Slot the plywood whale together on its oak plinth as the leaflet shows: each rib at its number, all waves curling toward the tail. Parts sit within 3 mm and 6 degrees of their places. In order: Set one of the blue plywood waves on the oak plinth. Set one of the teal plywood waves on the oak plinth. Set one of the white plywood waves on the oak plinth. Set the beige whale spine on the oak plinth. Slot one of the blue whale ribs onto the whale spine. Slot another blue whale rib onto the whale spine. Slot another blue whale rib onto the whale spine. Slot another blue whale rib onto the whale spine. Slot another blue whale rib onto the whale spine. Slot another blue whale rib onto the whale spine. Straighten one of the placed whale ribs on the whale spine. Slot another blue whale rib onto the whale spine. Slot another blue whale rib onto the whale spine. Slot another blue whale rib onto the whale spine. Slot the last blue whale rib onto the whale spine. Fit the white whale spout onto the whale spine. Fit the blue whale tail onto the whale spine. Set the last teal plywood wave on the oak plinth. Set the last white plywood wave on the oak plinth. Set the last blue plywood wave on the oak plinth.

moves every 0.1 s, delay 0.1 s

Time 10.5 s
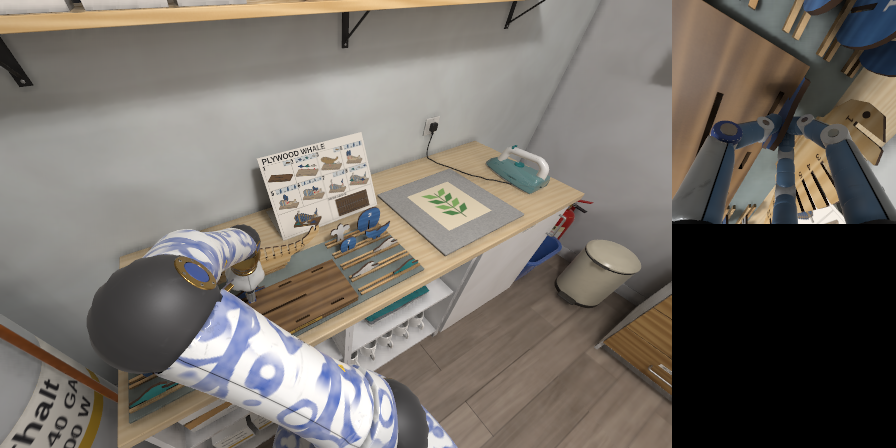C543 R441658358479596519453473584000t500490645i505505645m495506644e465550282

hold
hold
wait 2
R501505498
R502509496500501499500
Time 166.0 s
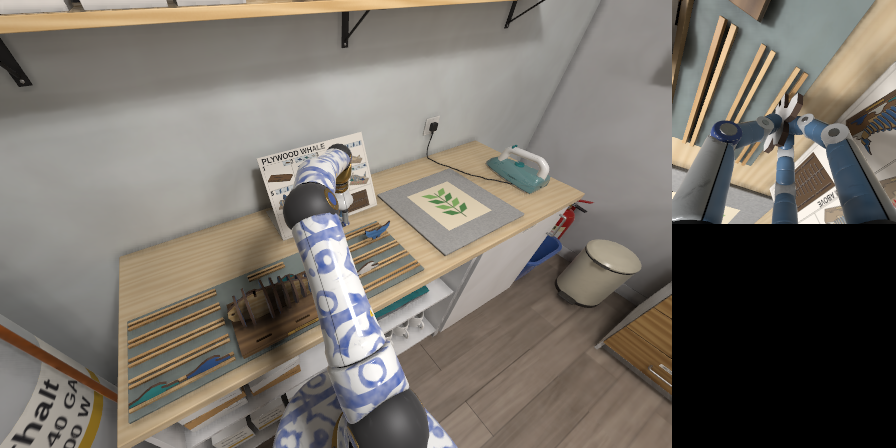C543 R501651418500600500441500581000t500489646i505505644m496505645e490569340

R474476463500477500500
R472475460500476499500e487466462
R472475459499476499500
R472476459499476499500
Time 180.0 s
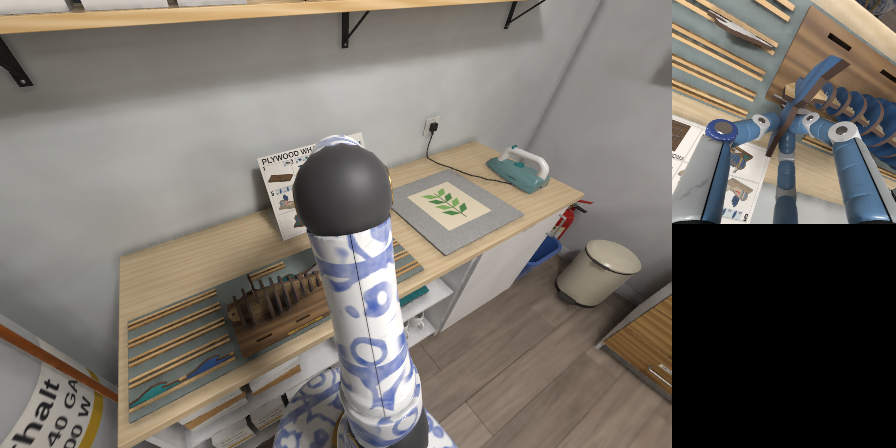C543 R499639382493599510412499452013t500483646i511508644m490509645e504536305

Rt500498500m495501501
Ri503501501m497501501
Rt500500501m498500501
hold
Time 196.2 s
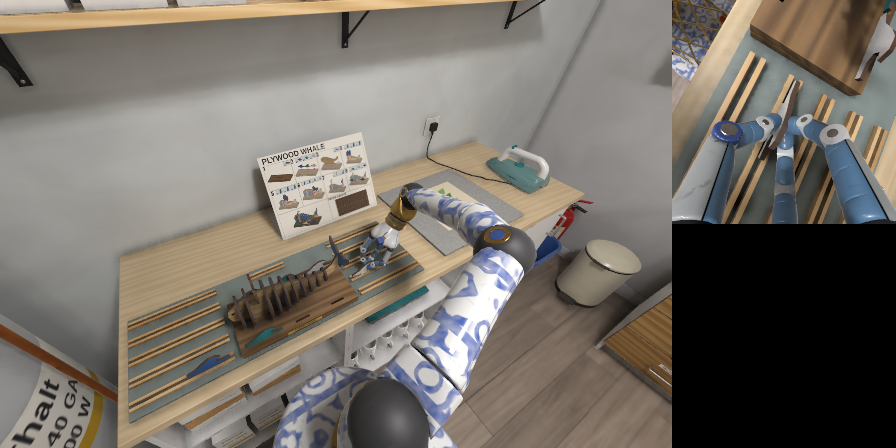C543 R526666390455585471449502586000t500489646i505505645m495505646e577588334

R500483497
R499481484501500501500
R498482469503500503500
R495483457504500504500
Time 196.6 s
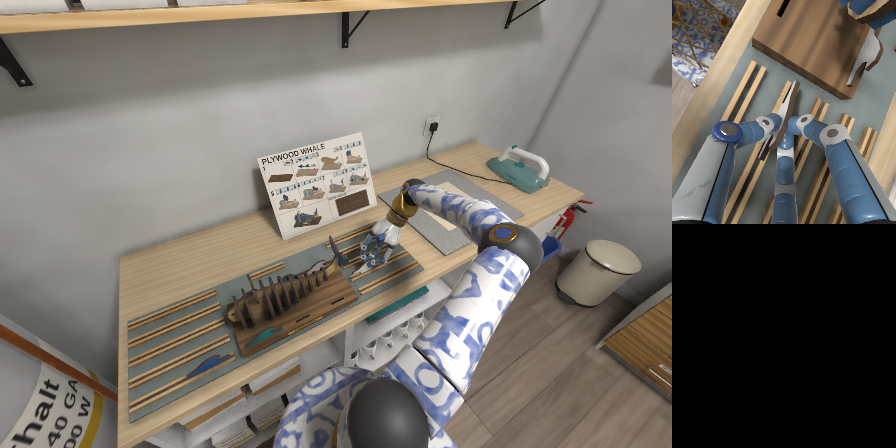C543 R526660386454585473449500586000t500489646i505505645m495505646e580581327

R491485450504500505500
R485488448503500505500
R480489449503500505500
R475491452503500506500
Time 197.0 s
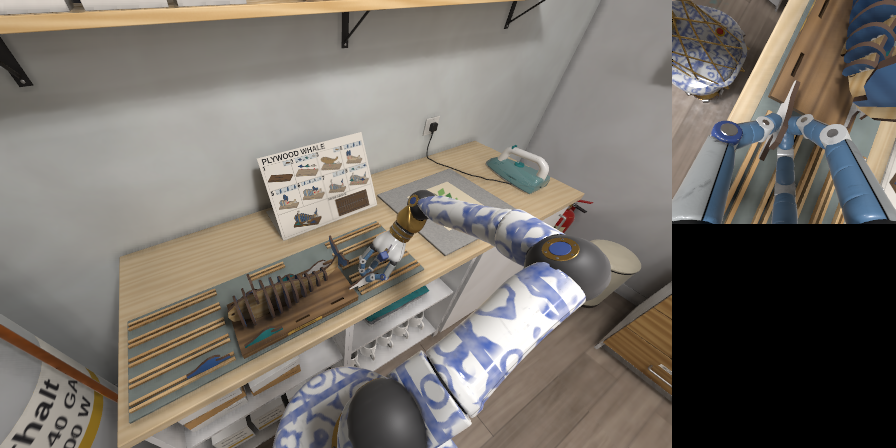C543 R521654365449583478449491586000t500489646i505505645m495505646e587572308

R471493454503500506500
R466496458504500506500
R461499463504500505500
R455503471504500505500
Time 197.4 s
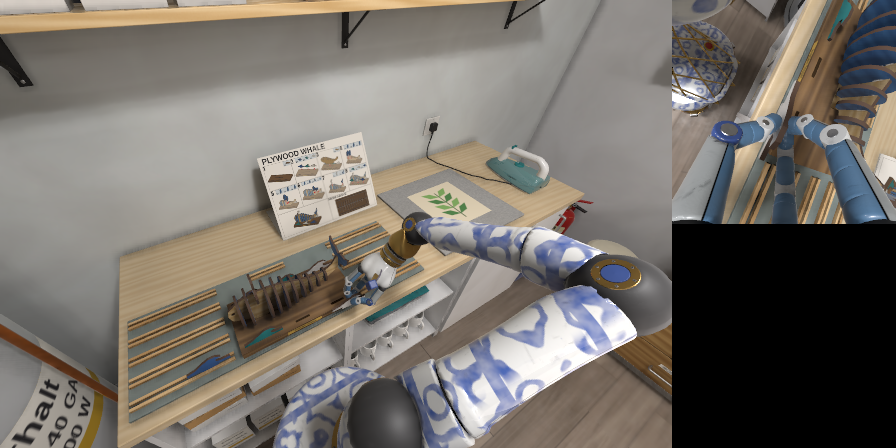C543 R508652347443581484450482585000t500489646i505505645m495505646e588567297

R452507481504500506500
R453511494503500506500
R459512505503500505500
R472510512
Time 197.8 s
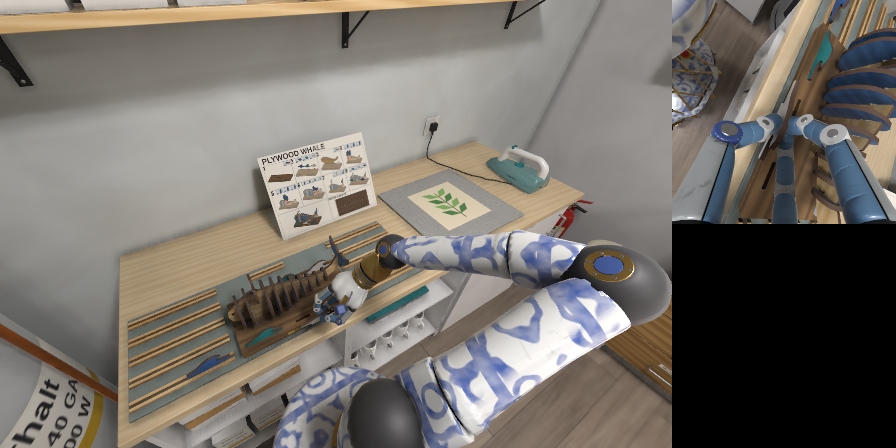C543 R491654340438578487452476584000t500490646i505505645m495505646e585566304

R484506514
R493503510
hold
hold
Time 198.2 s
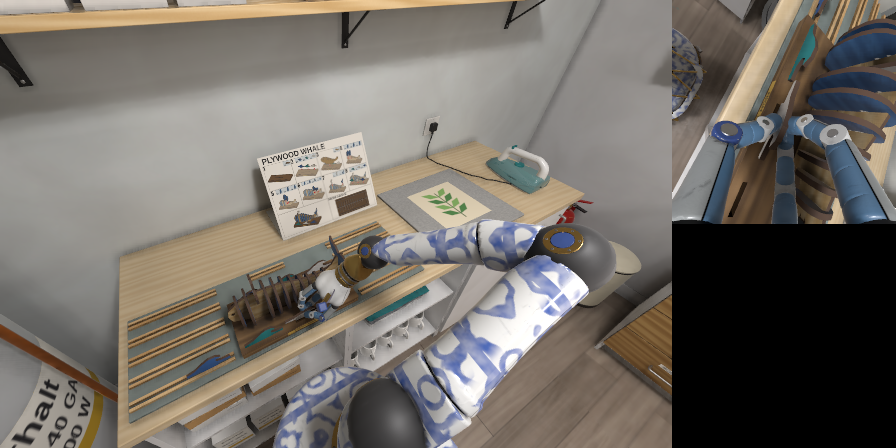C543 R483658344437576488452474584000t500490646i505505645m495505646e581568314

hold
hold
hold
hold
R500504499501500501500
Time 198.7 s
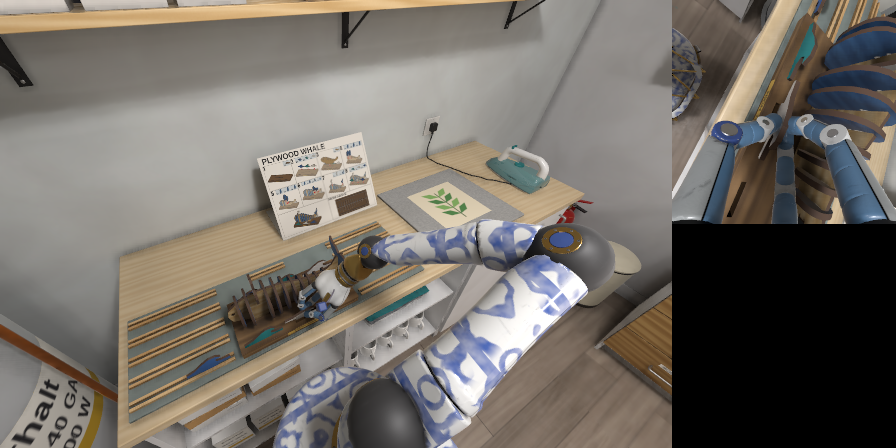C543 R483658345437576488452473584000t500490646i505505645m495505646e581568314

R499507498502499501500
R500505498
R500502499
R501501499
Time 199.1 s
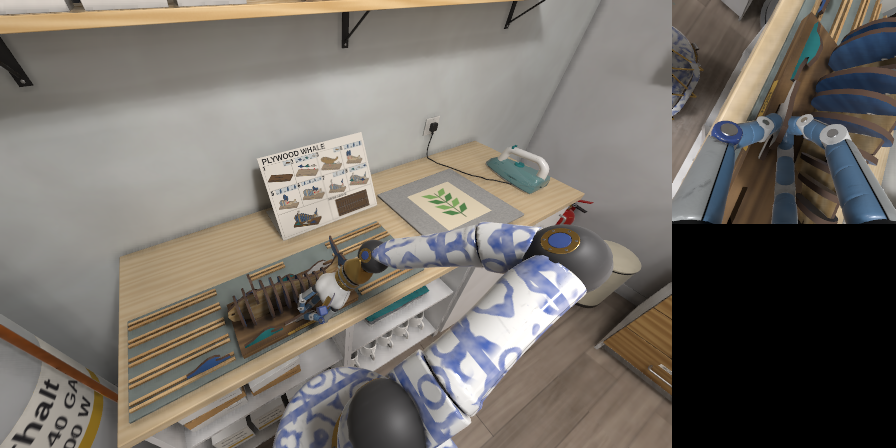C543 R483660344436576489452471583000t500490646i505505645m495505646e582569314

hold
R501500500497500498500
R500500501495500497500
R499500503493499496500
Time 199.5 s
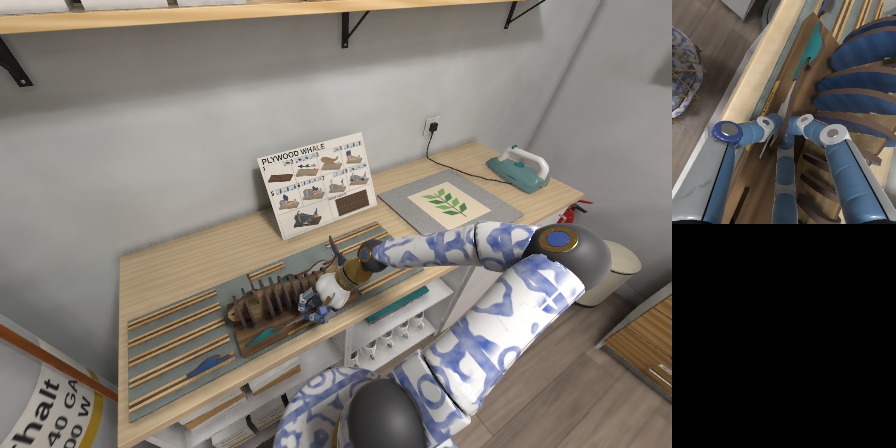C543 R483660344437577487452474584000t500490646i505505645m495505646e582569315

R499500504492499495500
R498501504493500494500
R497502502495500492500
R496503501498500492500
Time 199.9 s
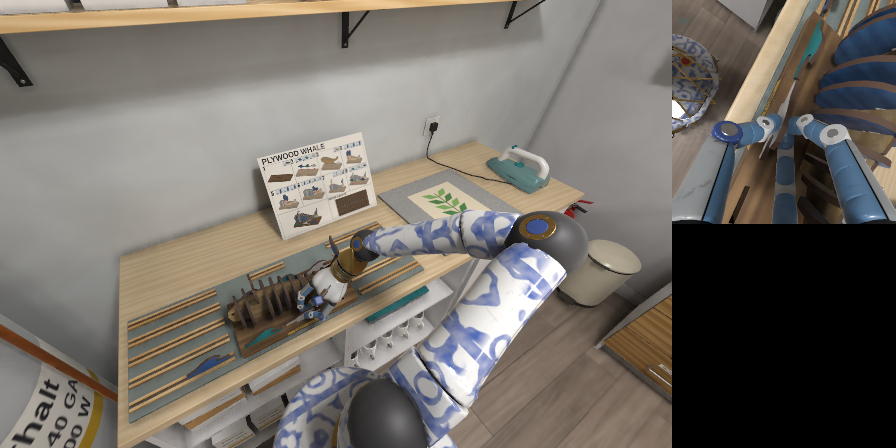C543 R482660345445580479449488585000t500490646i505505645m495505646e575566321

R496504500501500493500
R498504500
R499504500
Rt500531478
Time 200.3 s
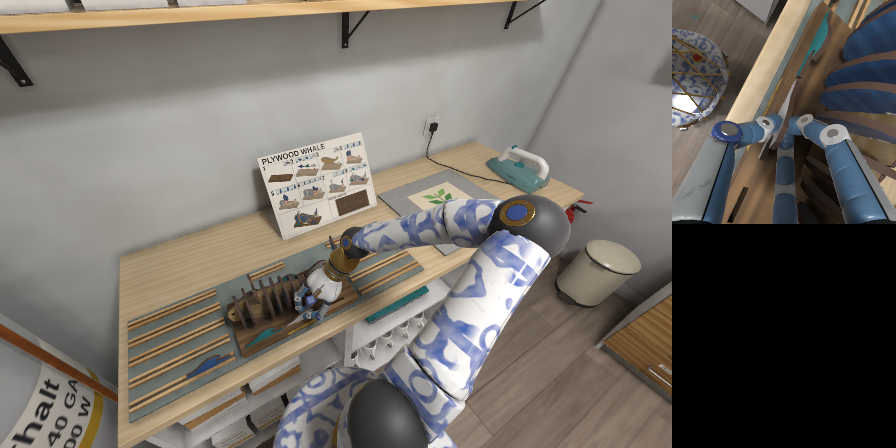C543 R481662345450584479449490585000t500490646i505505645m495505646e570563323

hold
R500501500
hold
Rt500524485i473483476m528482475
